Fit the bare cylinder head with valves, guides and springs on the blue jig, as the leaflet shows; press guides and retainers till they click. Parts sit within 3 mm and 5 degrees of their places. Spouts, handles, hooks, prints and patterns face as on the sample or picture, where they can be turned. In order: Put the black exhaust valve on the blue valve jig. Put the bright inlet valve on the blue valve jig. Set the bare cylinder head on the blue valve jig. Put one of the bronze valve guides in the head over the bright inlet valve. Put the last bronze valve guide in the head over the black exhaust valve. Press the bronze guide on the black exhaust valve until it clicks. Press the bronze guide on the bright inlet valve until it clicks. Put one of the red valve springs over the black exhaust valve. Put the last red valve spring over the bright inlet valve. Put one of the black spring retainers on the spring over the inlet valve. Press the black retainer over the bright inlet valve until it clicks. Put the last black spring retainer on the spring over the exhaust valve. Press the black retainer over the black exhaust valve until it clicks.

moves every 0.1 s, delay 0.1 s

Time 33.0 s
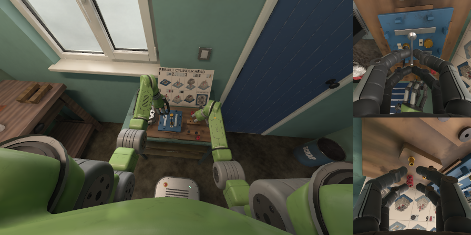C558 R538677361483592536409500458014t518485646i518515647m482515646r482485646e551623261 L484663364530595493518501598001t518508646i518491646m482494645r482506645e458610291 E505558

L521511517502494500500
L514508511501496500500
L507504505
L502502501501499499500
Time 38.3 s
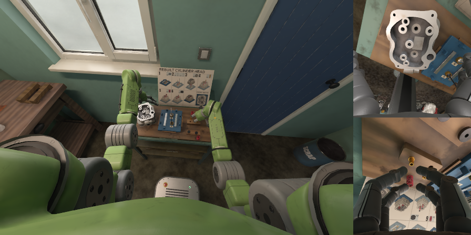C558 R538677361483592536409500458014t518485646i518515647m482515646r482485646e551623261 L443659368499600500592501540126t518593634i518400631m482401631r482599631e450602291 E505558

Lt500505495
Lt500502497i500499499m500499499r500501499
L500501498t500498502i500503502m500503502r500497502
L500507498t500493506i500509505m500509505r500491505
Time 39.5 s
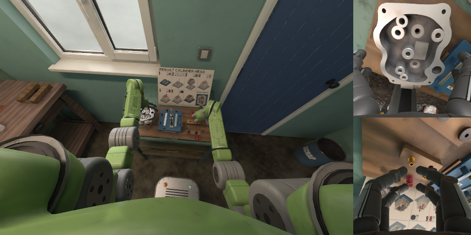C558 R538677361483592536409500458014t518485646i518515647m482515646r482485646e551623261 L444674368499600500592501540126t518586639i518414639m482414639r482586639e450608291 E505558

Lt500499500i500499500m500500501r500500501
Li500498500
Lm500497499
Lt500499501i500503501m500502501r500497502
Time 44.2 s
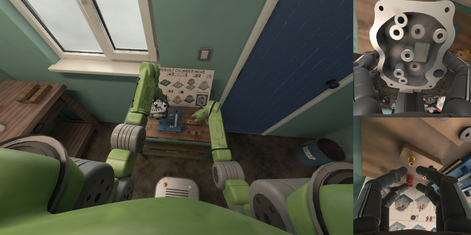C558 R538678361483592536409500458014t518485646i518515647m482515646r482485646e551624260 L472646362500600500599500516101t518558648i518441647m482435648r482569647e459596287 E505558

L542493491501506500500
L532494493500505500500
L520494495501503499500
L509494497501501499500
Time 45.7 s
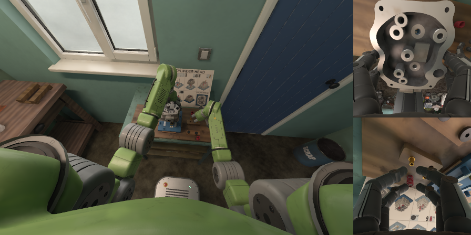C558 R538678361483592536409500458014t518485646i518515647m482515646r482485646e551624260 L490646359500600499600500508101t518558648i518441647m482435648r482569647e466596287 E505558

L500512497
L501515498502501500500
L501517498
L500516498501500500500
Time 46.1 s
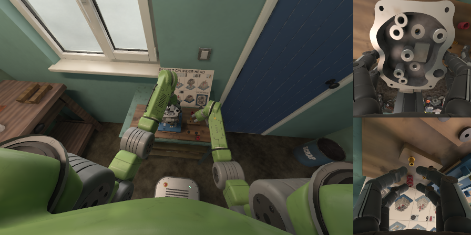C558 R538678361483592536409500458014t518485646i518515647m482515646r482485646e551624261 L490653359499600503600501507101t518558648i518441647m482435648r482569647e466601285 E505558

L499514498
L500512498
L500510498
L500508498
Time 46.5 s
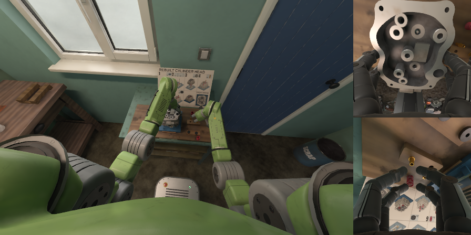C558 R538678361483592536409500458014t518485646i518515647m482515646r482485646e551624260 L490663359499600502600501507101t518558648i518441647m482435648r482569647e466606284 E505558

L500507498i499562488m499563494r499433496
L500506499
L500505499
L500503498
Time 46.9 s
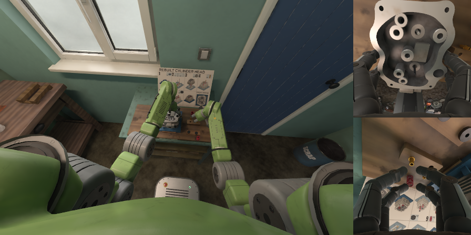C558 R538678361483592536409500458014t518485646i518515647m482515646r482485646e551624261 L490669359499600503600501507101t518558648i518441647m482435648r482569647e466608284 E505558

L500499498
hold
L500495498
hold
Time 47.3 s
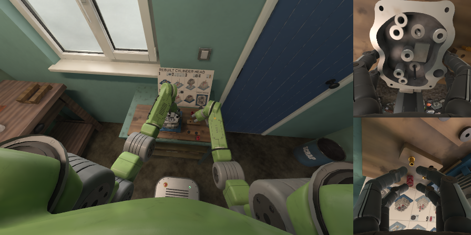C558 R538678361483592536409500458014t518485646i518515647m482515646r482485646e551624260 L490671359499600503600501507101t518558648i518441647m482435648r482569647e466609284 E505558

R500500498t500497500i500503499m500504500r500496500 L500499499t501471499i499548495m499548500r499449502
R500504498 Lt500490501i500517501m500516503r500483504
R500508498i500503500 L500499498t500501500i500499500m500499500r500501500
R500510499 Lt500501500i500499500
R500508499t500499500 L500498498t500502500i500499500m500499500r500501500
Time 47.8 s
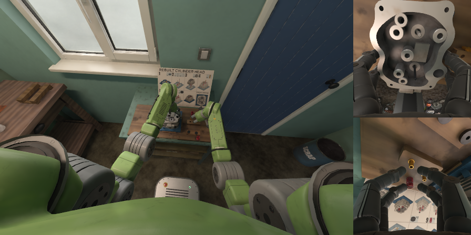C558 R538679361483592536409500458019t518482646i518517646m482518646r482482646e551624261 L490671360499600503600501507102t518559648i518440647m482434647r482570647e466609285 E505558

R500504499i500501500 Lt500502500i500499501m500499501r500501501
L500497498t500507500i500493501m500495500r500505499
L500490498t500514499i500485499m500487496r500512495
L499482498t500518495i500482495m500483491r500516490
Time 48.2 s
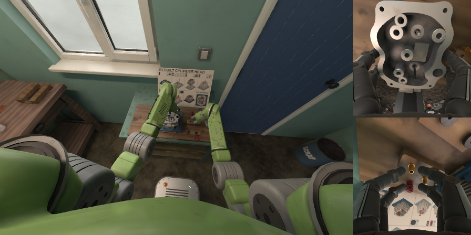C558 R538683361483592536409500458021t518481646i518519647m482519646r482481646e551625261 L490670360499600504600501507111t518563648i518436647m482430647r482573647e466609284 E505558

L496474498t501515494i500487494m500487492r500512492
L491471498m500494496r500506496
L476478497m500500499r500500499
L461488496m500503502r500497502
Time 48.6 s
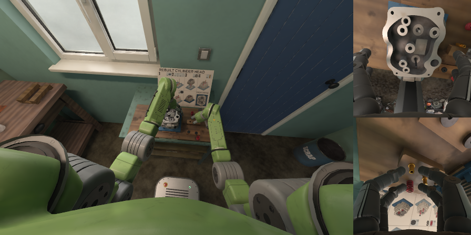C558 R538683361483592536409500458022t518481646i518519647m482519646r482481646e550625261 L488660360499600504600501507126t518581642i518419643m482415640r482587638e465605284 E505558

L453494495r500496503
L452496496r500496503
L452497496
L453497496
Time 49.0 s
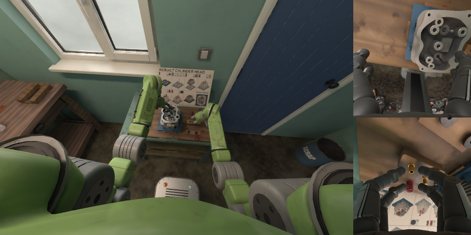C558 R538682361483592536409500458022t518481646i518519647m482519646r482481646e551625261 L469657358500600504600500507126t519583642i518418642m482417642r482584641e458604280 E505558

L453497495e486503498
Re500498502 L454497495e487507499
L456496496
L461496496
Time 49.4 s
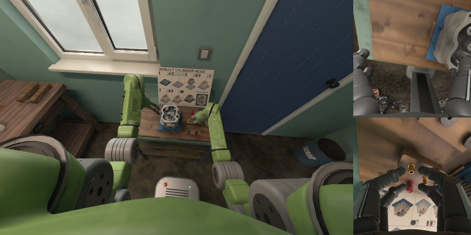C558 R538682361483592536409500458022t518481646i518519647m482519646r482481646e551624261 L448655357500600504600500507126t519583642i518418642m482418642r482582642e452605278 E505558

L472498497
L482498498
L492499498
hold
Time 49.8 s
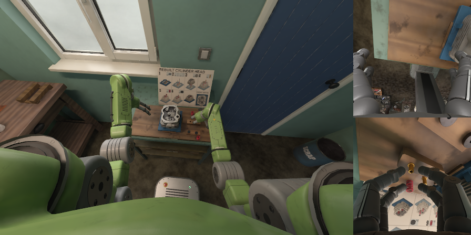C558 R538682361483592536409500458022t518481646i518519647m482519646r482481646e551624261 L436654356500600503600500507126t519583642i518418642m482418642r482582642e448604278 E505558

L501499499
hold
hold
hold
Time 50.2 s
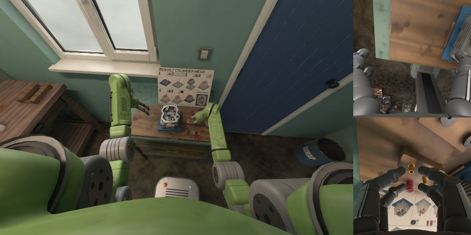C558 R538682361483592536409500458022t518481646i518519647m482519646r482481646e551624261 L435654356499600503600501507126t519583642i518418642m482418642r482582642e448604278 E505558

hold
L500500499
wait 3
Rt500504500i500495500m500496500r500504500
hold
Rt500504500i500495500
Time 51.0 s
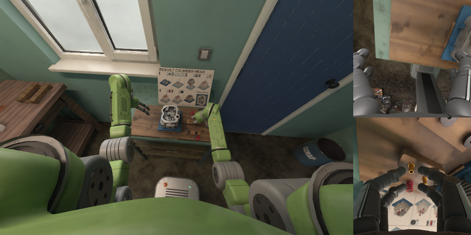C558 R538682361483592536409500458018t518483646i518517647m482518646r482482646e551624261 L435654356499600503600501507126t519583642i518418642m482418642r482582642e448604278 E505558

Rt500504500i500495500m500496500r500504500
Rt500504500m500496500r500504500
hold
Rt500503499i500495498m500496499r500504499
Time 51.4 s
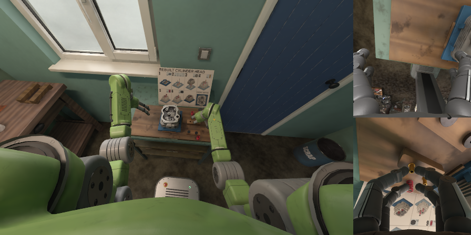C558 R538682361483592536409500458008t518488646i518512647m482513646r482487646e551624261 L435654356499600503600501507126t519583642i518418642m482418642r482582642e448604278 E505558

Rt500505498i500491496m500493497r500507497
R500496499
R500490499t500505498i500492497m500495498r500505498
R496483500500499500500i500493498
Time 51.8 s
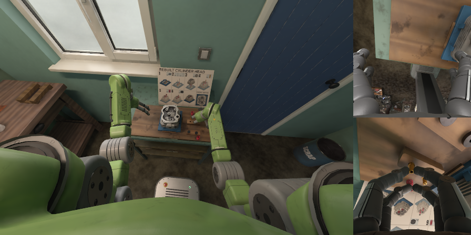C558 R538681361483592536409500458005t518489646i518510646m482507644r482493644e551624261 L435654356499600503600501507126t519583642i518418642m482418642r482582642e448604278 E505558

R490476502500498500500
R481471505500497500500
R472472508500496500500
R464474510500495500500
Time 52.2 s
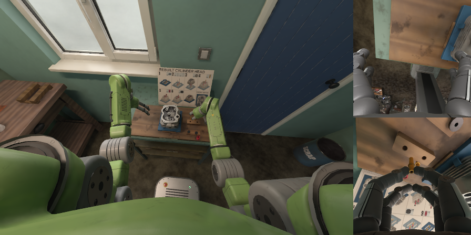C558 R532670363482592535411500455005t518489646i518510646m482507644r482493644e550621263 L435654356499600503600501507126t519583642i518418642m482418642r482582642e448604279 E505558

R461475512500494500500
R460476512500493500500
R459476512500493500500
R458478512500494500500
